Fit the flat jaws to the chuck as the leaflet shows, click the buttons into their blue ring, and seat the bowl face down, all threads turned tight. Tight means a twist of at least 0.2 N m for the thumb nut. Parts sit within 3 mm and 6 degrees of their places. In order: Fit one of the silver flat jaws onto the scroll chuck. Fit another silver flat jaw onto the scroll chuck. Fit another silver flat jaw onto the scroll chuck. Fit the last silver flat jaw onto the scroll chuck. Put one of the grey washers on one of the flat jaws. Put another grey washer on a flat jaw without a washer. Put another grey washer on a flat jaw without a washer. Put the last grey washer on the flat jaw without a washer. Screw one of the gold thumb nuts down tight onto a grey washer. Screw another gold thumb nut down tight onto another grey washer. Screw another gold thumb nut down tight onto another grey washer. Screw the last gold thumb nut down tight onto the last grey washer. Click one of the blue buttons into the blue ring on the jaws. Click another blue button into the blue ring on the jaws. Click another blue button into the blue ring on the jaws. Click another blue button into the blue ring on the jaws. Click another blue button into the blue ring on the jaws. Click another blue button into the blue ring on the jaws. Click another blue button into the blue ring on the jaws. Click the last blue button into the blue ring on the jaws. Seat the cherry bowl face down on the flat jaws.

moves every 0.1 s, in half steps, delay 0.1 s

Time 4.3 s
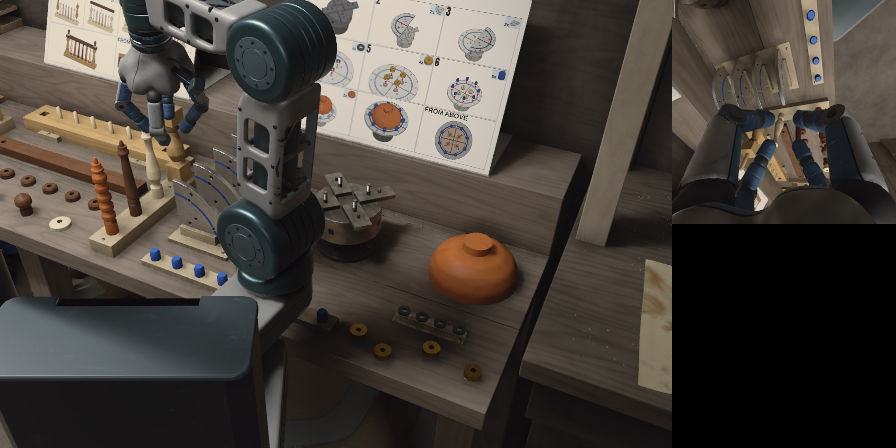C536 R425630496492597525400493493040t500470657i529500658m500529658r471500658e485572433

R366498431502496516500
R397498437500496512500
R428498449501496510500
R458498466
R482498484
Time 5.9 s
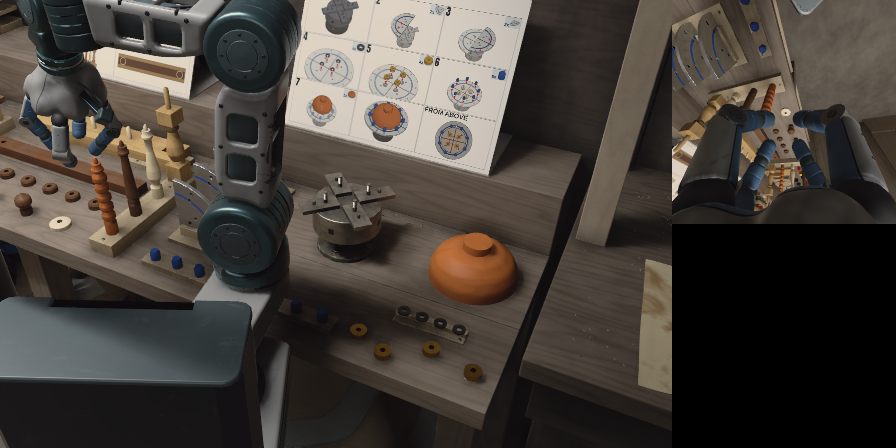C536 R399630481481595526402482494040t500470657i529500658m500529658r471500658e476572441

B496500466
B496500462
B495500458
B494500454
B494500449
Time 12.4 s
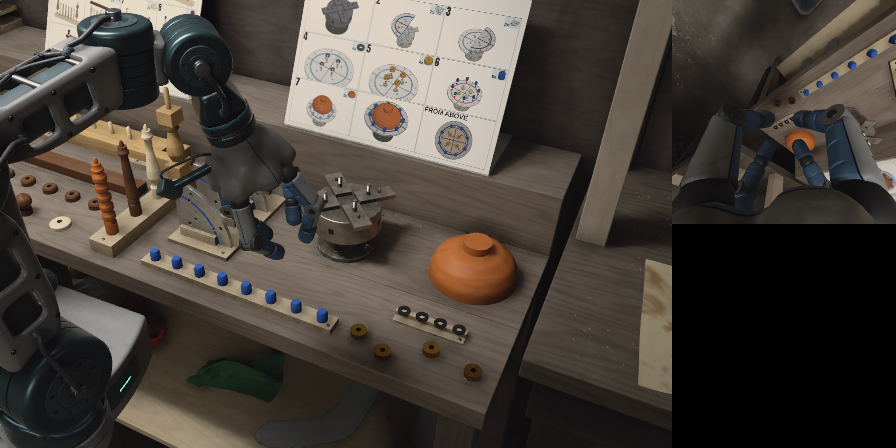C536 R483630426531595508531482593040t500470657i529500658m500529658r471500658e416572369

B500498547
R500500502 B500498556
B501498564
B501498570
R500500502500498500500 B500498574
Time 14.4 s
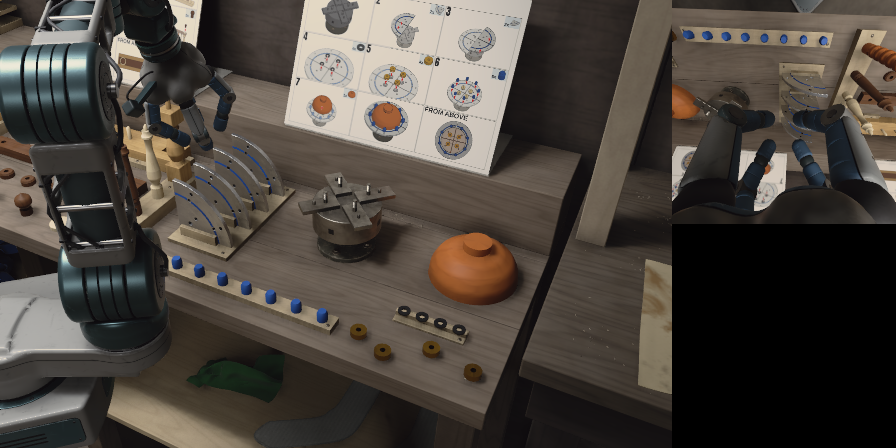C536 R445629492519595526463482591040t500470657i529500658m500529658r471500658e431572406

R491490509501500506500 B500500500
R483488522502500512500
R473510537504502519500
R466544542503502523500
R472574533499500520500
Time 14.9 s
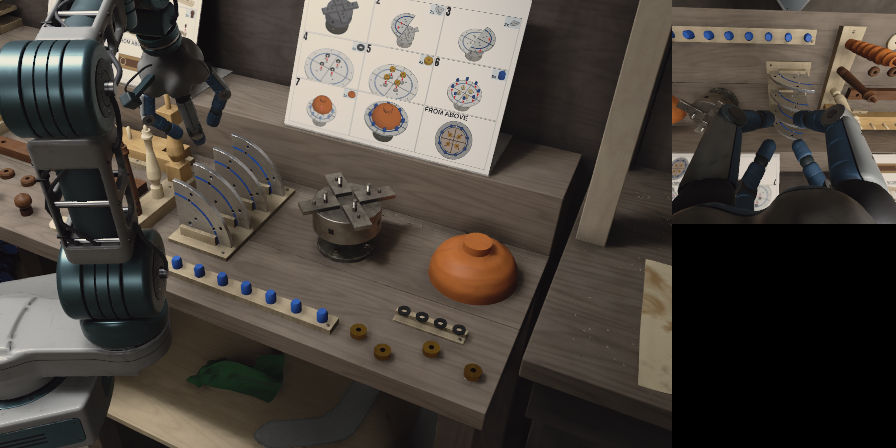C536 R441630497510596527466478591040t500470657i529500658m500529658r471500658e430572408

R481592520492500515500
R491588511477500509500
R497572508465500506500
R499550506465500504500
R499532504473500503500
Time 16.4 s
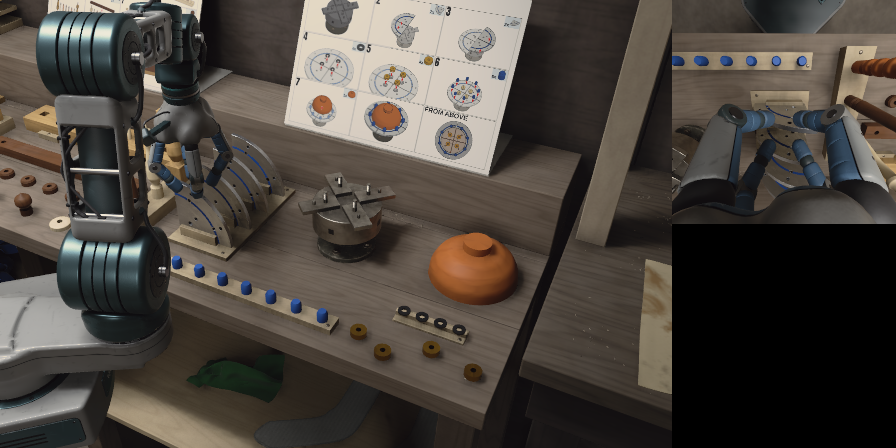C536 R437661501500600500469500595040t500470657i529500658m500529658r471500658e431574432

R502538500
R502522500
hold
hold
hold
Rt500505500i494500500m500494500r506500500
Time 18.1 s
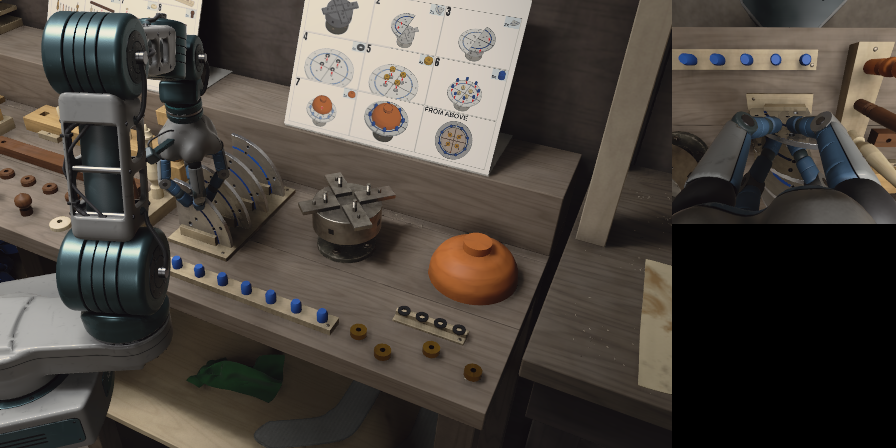C536 R438668501500600500469500595014t500483658i517500658m500516658r484500659e432574435

R500488500t500523485i464500474m500465474r535500474
R500468500
R502440500t500521487i466500475
R506412501
R516394502500502500500r534500474
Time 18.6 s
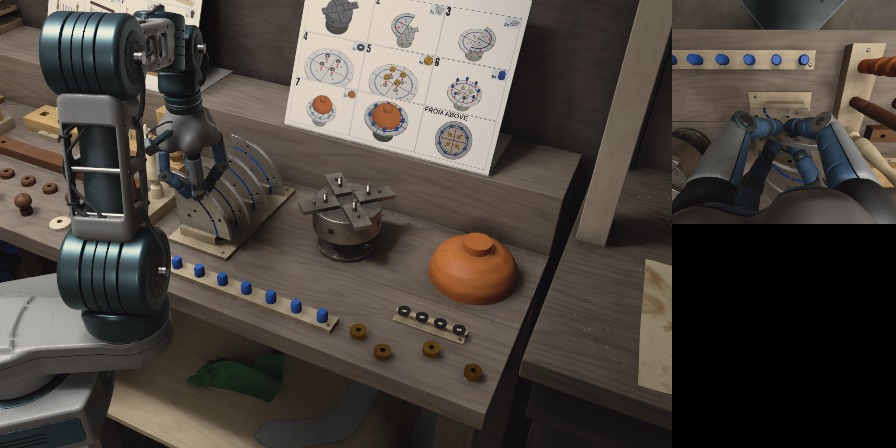C536 R438662501500600500469500595010t500485656i514500656m500514657r486500657e432574433

R528386504500506500500
R546398500504522499500
R567420494511546495500
R578446490519566494500
R578468488525574495500
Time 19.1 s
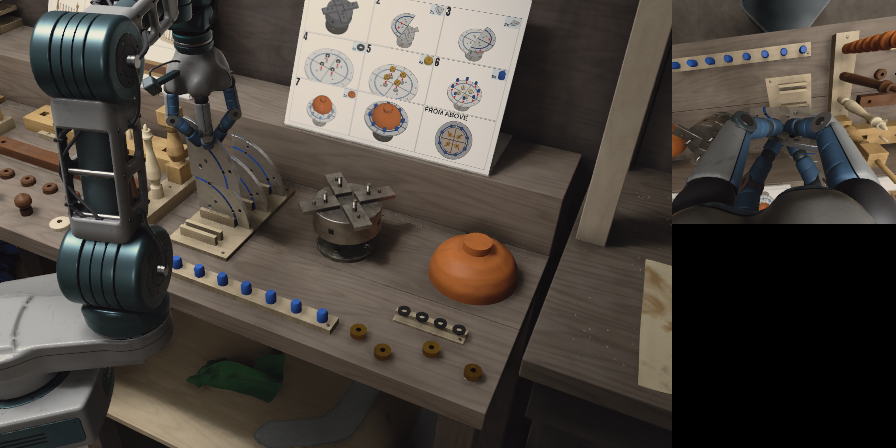C536 R447637502502600504485496599010t500485656i514500656m500514657r486500657e432572428

R572484485531576498500
R567492484534576498500
R563496484538576503500
R558498485542574505500
R556500485545572510500
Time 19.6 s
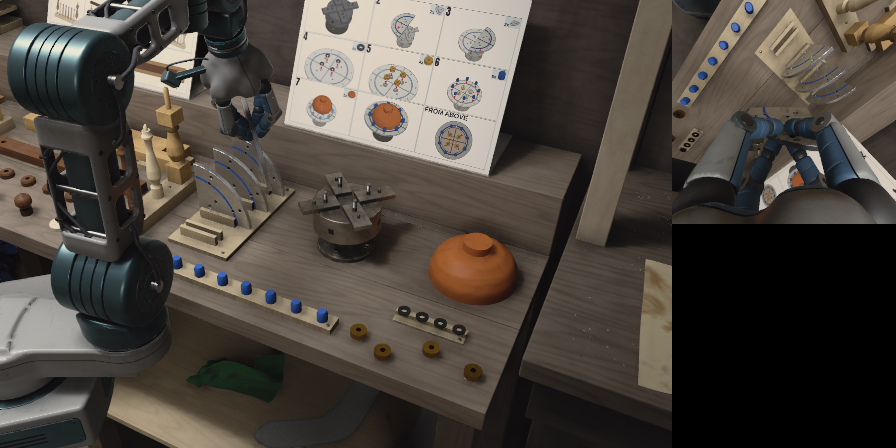C536 R466632499513595527550470582010t500485656i514500656m500514657r486500657e431572415

R554500485547568514500
R552504484548566516500
R550506484552564521500e486500448
R546508484554560523500
R544510483557556527500
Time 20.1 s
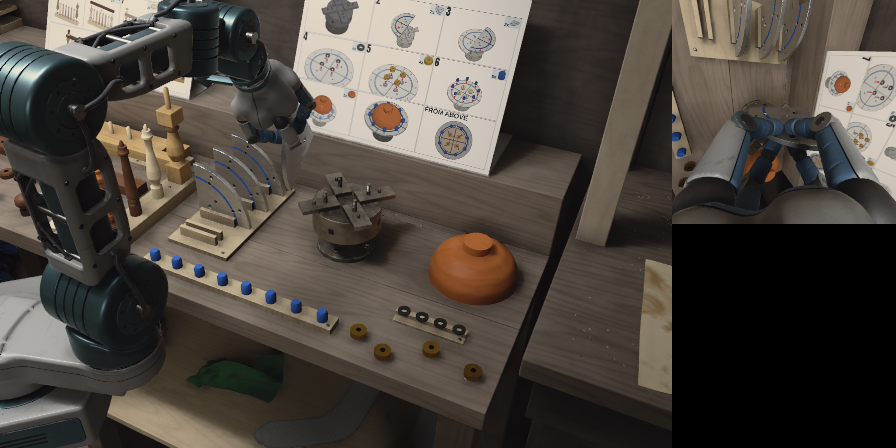C536 R481633496526581552589459521010t500485656i514500656m500514657r486500657e428572401

R542512487559554530500
R540514487560550534500
R536516484562544536500
R534520484564540536500
R532524486566536539500
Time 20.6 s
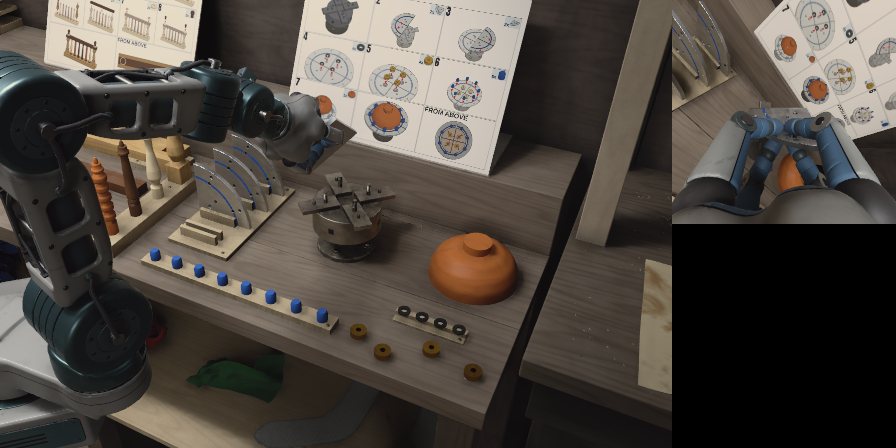C536 R493636493536558573592491462010t500485656i514500656m500514657r486500657e426572395

R526528487567532541500
R520532488569526541500
R511538489572520539500e601538529
R505546489564514532500e620570527
R498556486552508519500e614606523
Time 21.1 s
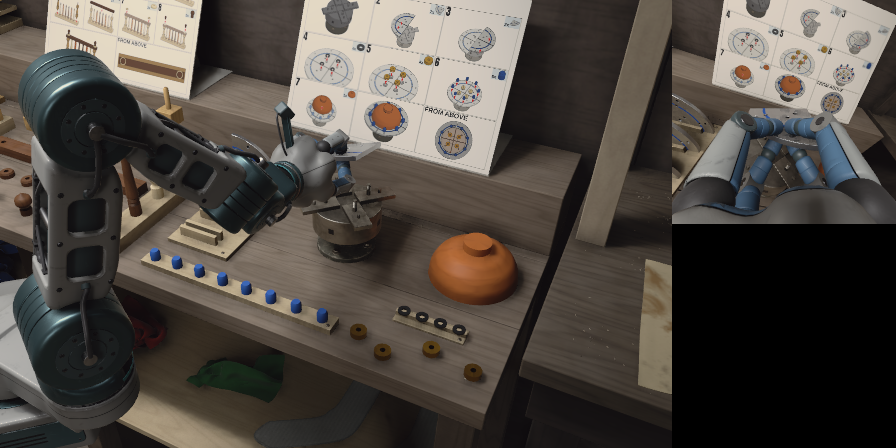C536 R499642491543523587571551452010t500485656i514500656m500514657r486500657e441575400

R496560485541504509500e591630512
R496558487526502503500
R493548489512500498500e517584494
R492528497e497546492
R494510499
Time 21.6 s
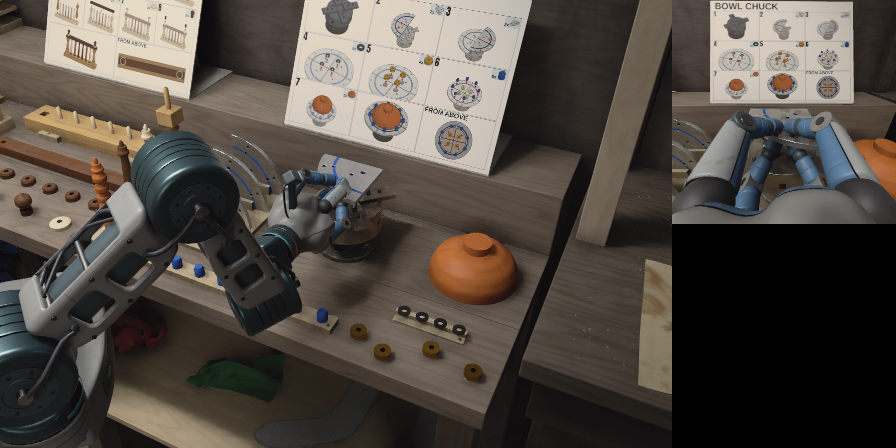C536 R499656487546501589563571467010t500485656i514500656m500514657r486500657e459600404

Rt500520488i467501476m500465474r534501474
hold
hold
hold
hold
R502504502502500500500
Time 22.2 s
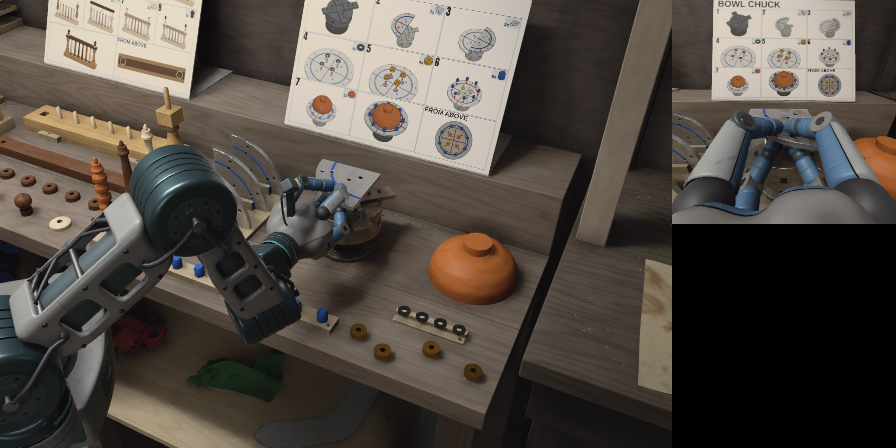C536 R498657487545500589563570467010t500485656i514500657m500514657r486500657e458602403

R502508502502502498500
R502510502502502498500
R500510502502502498500
R500510502
R500510502
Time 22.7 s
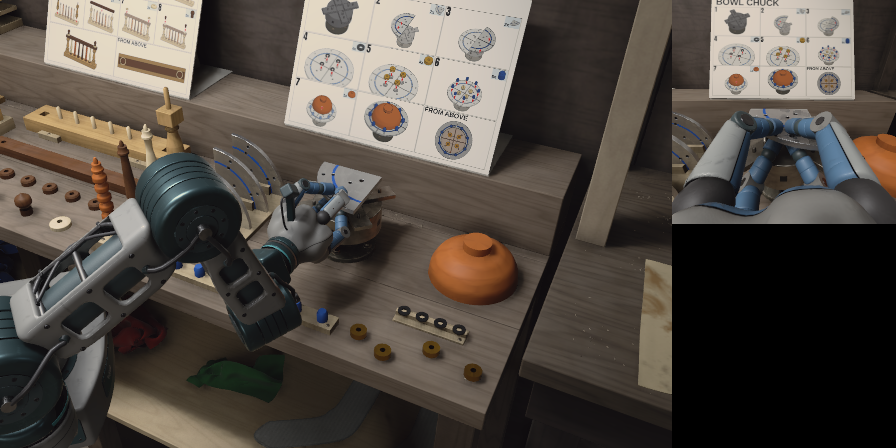C536 R499660487547499588564570468010t500485656i514500657m500514657r486500657e459605404

Ri467501476r534501474
Ri467501476r534501474
Ri467501476r534501474
Ri467501476m500465473r534501474
Ri467501476r534501474
R500500500t500511494i480501488m500479487r521501487
Rt500501499i498500499m500498499r502500499
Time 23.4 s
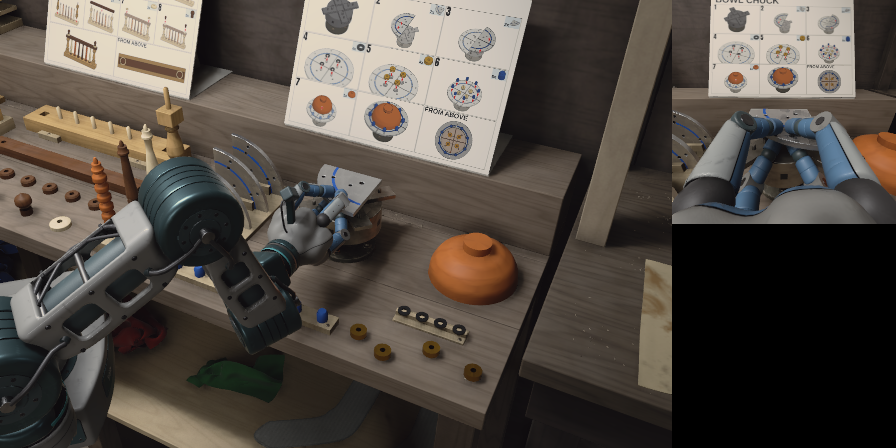C536 R499661488547499588564570468010t500485656i514500657m500514657r486500657e460607404

Rt500498500i502500500m500502500r498500500
Rt500497500i503500500m500504500r496500500
Rt500494500i506500500m500508500r492500500
Rt500492501i507500500m500508500r491500500
Rt500495501i506500500m500508500r492500500
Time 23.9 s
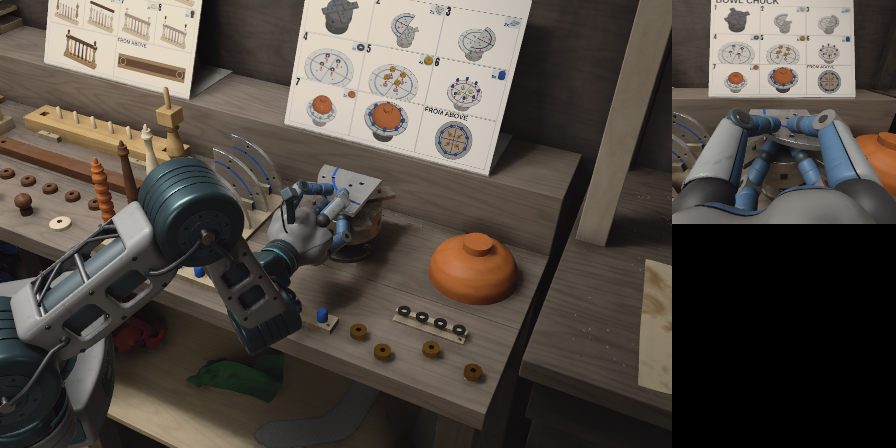C536 R499661488547498588564570468022t500479656i520500657m500520657r480500657e460607404

Ri503500500m500503500r496500500
R497502496
R492502487
R485500474r498500501
R482498465r500500501
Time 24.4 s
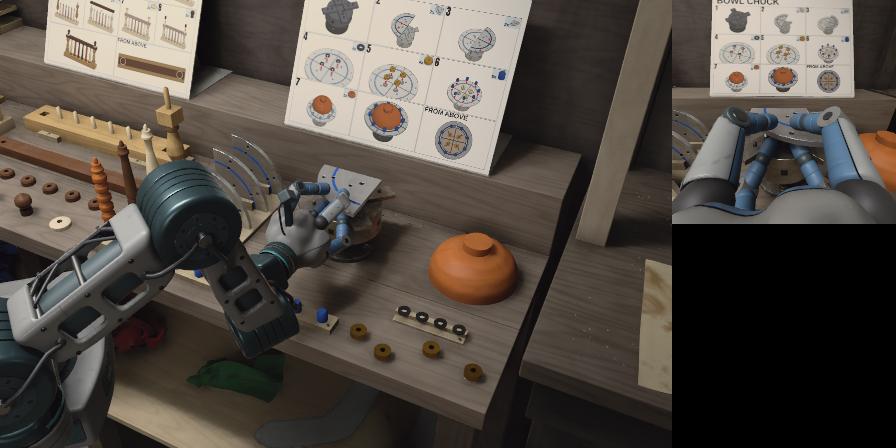C536 R498661486547498588564570468030t500476657i524500657m500524657r475500657e459607403

R480500463
R484500470r501500500
R488500480
hold
Re446500483
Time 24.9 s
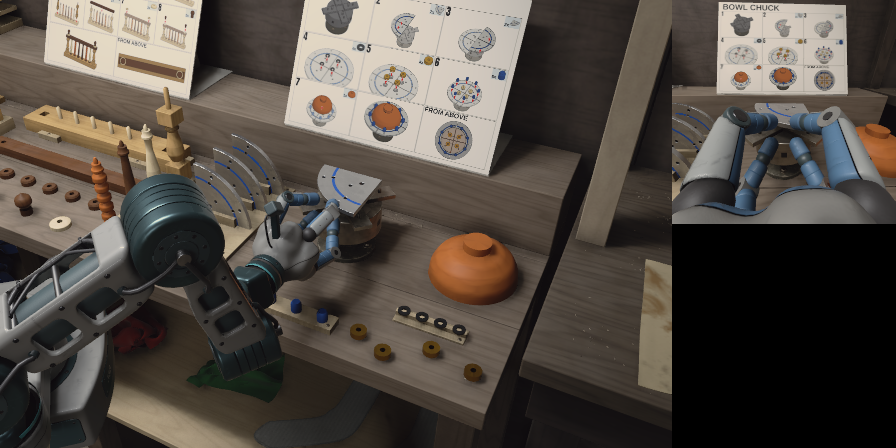C536 R494661478547498588564570468030t500476657i524500657m500524657r475500657e456608397

hold
hold
hold
hold
hold
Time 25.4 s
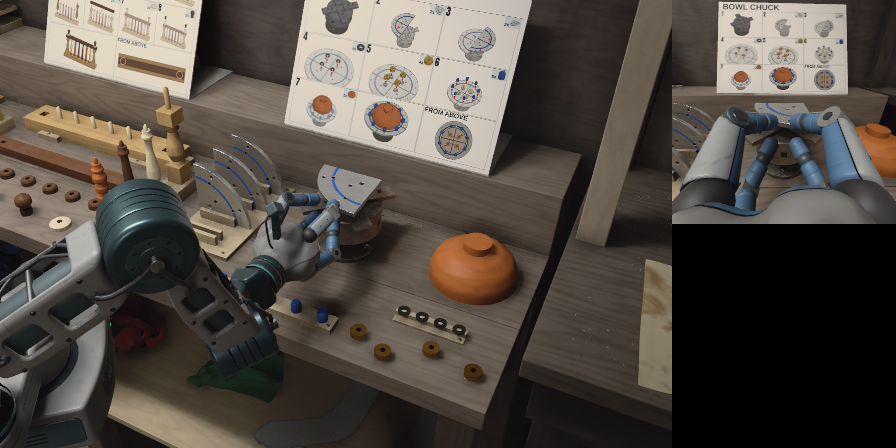C536 R494661479547498588564570468030t500476657i524500657m500524657r476500657e449608395

R500500498
R500500498
hold
hold
hold
R498480498492500503500t500495500i506500500m500505500r495500500
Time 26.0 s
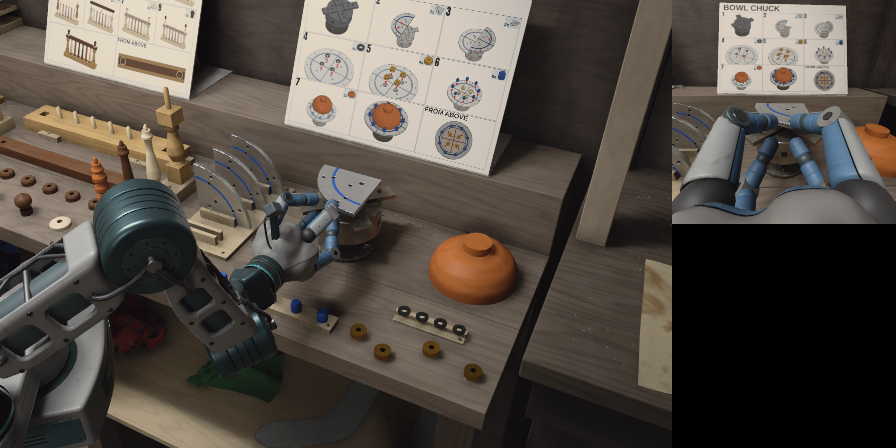C536 R493661478547498588564570468030t500476657i524500657m500524657r476500657e449608395

R495460495483498508500t500483500i518500500m500517500r483500500
R494450499470498512500t500474500i529500500m500528500r472500500e434372483
R499454504458498515500t500469501i536500500m500536500r464500500e402372479
R505454509442496515500t500473500r472500500
R510456513428494515500m500517500
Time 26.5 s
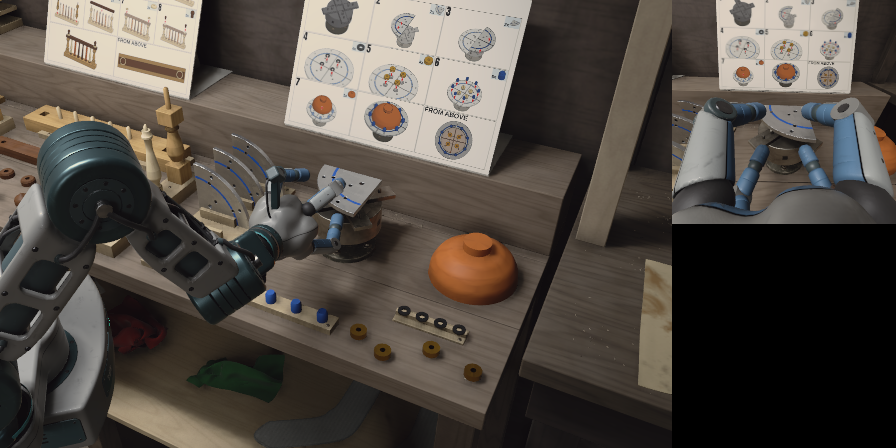C536 R492653478544518588560567456080t500451658i550500658m500549658r451500658e437586392

R518460518419492516500
R521462523415488515500
R520468531415480515500
R520474537415472517500i501500500
R519484543419464520500
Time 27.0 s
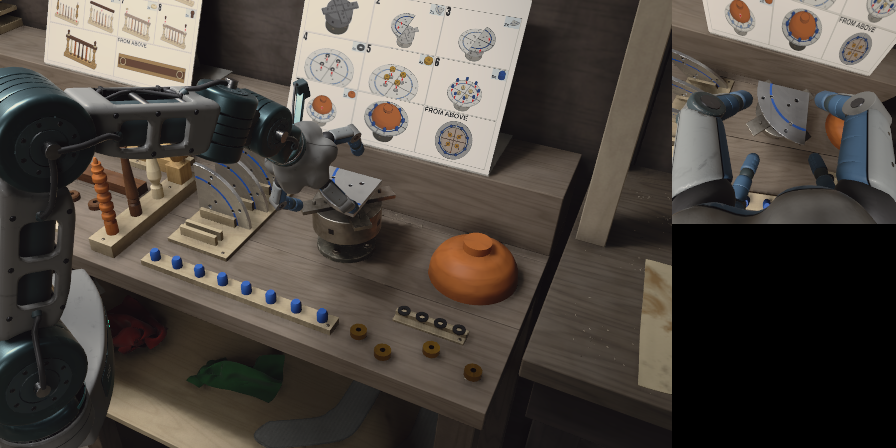C536 R496644482530576558561532427113t500434658i565500657m500566658r434500658e430575394

R520492545423460522500
R520502547433458522500
R518514549447456518500
R517530540466460512500e565566605
R516548532483470506500e542570564
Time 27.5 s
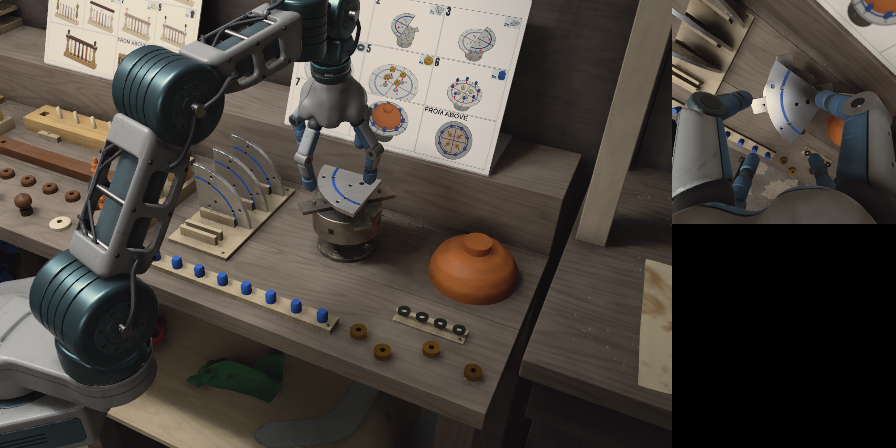C536 R500643492503600507581502442113t500434658i566500657m500566658r434500658e454584430

R514554520494482501500e526568530
R506552513500490500500e517560508
R503544504
R502540500
R500528500500500500500
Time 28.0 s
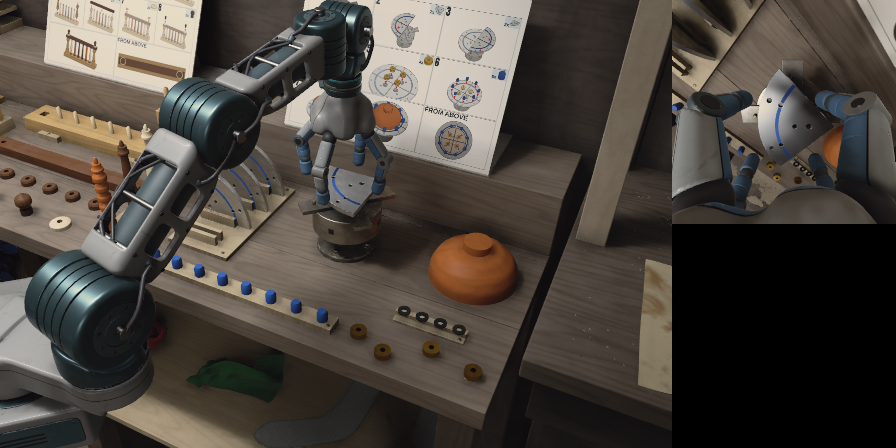C536 R502655496500600500589500455113t500434658i566500657m500566658r434500658e461599439

R500514500
hold
hold
hold
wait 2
R502500502
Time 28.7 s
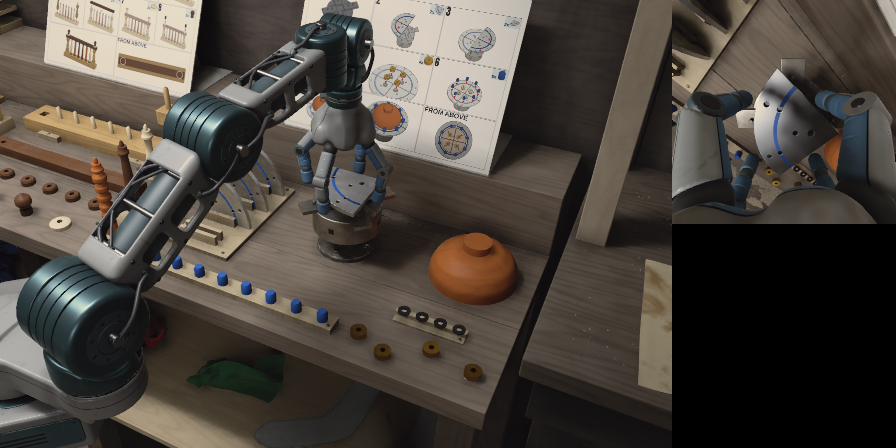C536 R502659496500600500589500455113t500434658i566500657m500566658r434500658e461603438

hold
hold
R500500500
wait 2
Rt500505500i495500500m500495500r504500500
hold
Rt500505500i495500500r504500500
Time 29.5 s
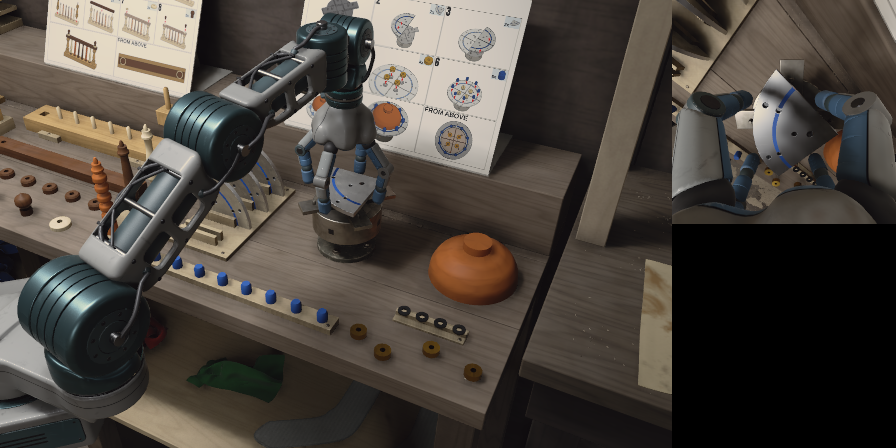C536 R502659497500600500589500455112t500434658i565500657m500565658r434500658e461603439

Rt500505500i495500500m500495500r504500500
Rt500505500i495500500m500495500r504500500
Rt500505500i495500500m500495500r504500500
Rt500499500i501500500m500500499r505500500
Rt500499500
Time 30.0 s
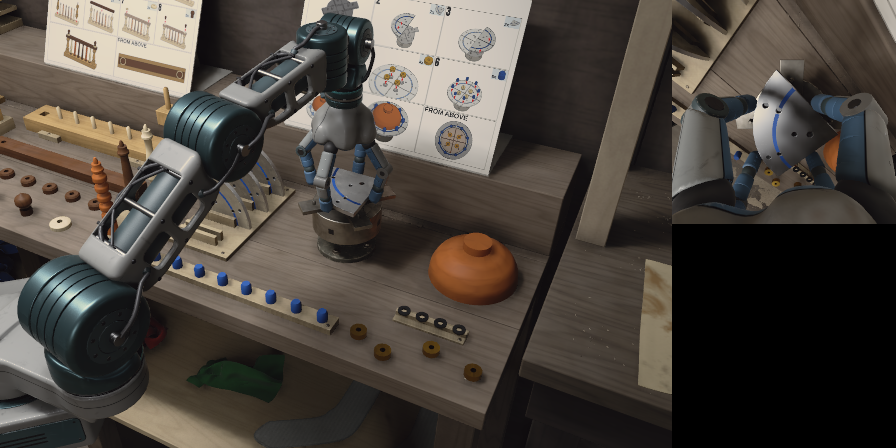C536 R502659497500600500589500455101t500440658i560500657m500560657r441500658e461603439

Rt500506499i491500499m500491499r508500499
Rt500518497i473500496m500474496r524500496
Rt500528495i458500490m500460491r539500490
Rt500528494i456500488m500457488r542500488
R500494500500496500500m500457488
R500484500500488500500
R502480500500472500500i456500488
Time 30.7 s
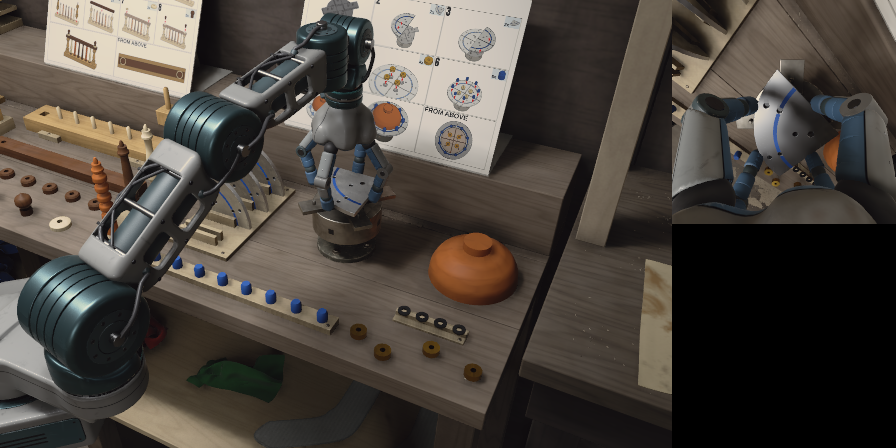C536 R503659497500600500590500456095t500444657i559500657m500558657r444500657e461603439

R506484503500452500500
R510490503500436500500
R513494506500424500500
R515496506500418500500
R515498506500416500500
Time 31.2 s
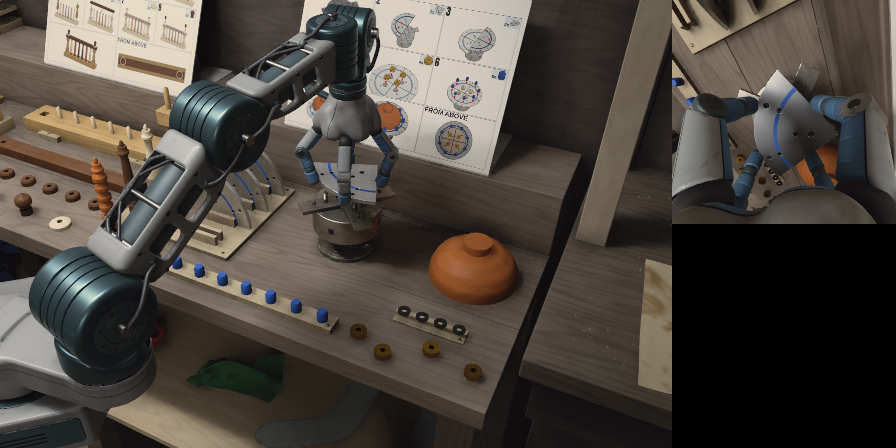C536 R504655498500600500600500501095t500444657i559500657m500558657r444500657e464599440

R517498506500416500500
R519496506500416500500
R519498508500414500500
R519498508500414500500
R519498506500416500500i456501487r540501488
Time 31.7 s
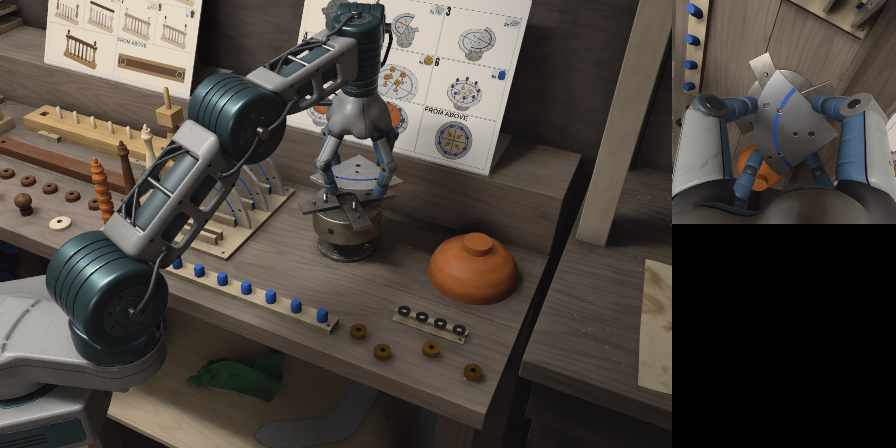C536 R509655500500600500571500571095t500444657i559500657m500558657r444500657e469599444

R519498506500416500500i456501487r540501488
R519498508500416500500i456501487r540501488
R521498509500416498500i456502487r540502488
R521500509500416498500i456502487r540502488
R521500509498414500500i456502487r540502488
